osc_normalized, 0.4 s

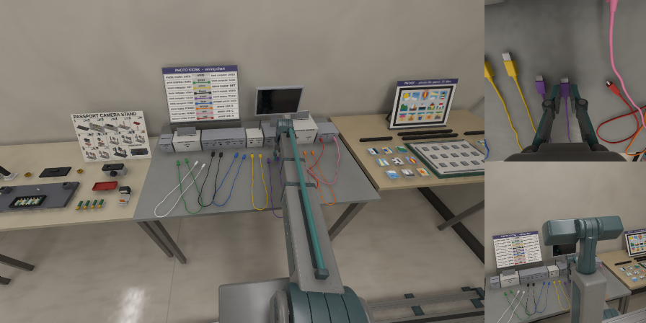R 762 -111 885, 3 0 -100, -9 -100 0, 16. Base. Camera 34 162 1659, 68 -7 -73, -10 -100 0

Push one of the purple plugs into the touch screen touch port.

[0.399, -0.074, 0.062, 0.000, -0.002, 0.093, 1.00, 0.000, 0.000, 0.000]
